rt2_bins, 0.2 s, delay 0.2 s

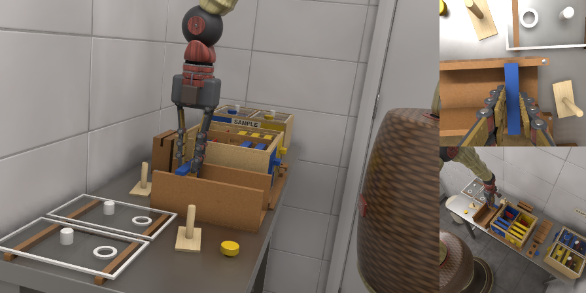R 557 -54 99, 0 0 -100, 99 -11 0, 19. Base. Camera 384 802 349, 13 -96 -24, -98 -15 11

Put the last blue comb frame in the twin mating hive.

0 128 128 146 128 128 128 231 128 128 128
